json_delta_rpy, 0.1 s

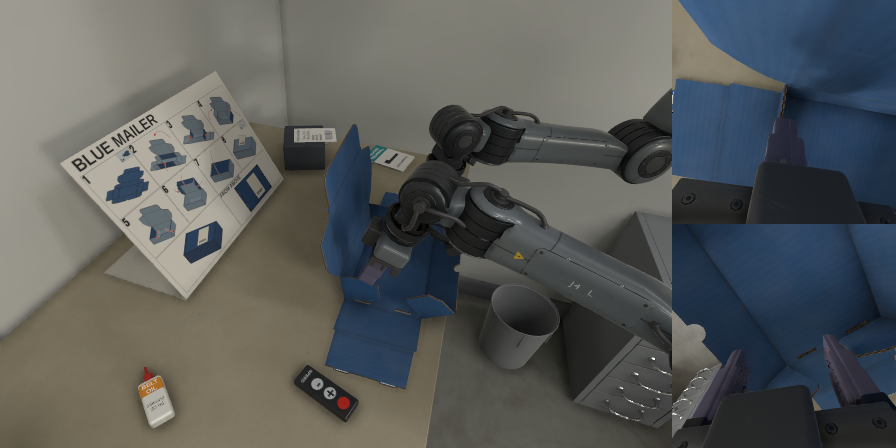R 508 -12 74, 5 4 -100, 95 -31 3, 76. L 584 157 77, 34 2 -94, 5 -100 0, 0. Base. Camera 499 599 582, 24 -71 -66, -94 -33 2

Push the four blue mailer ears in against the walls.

{"right": {"position": {"x": -6.1, "y": -1.6, "z": 0.8}, "rotation": {"roll": -0.9, "pitch": 0.5, "yaw": 4.0}}}
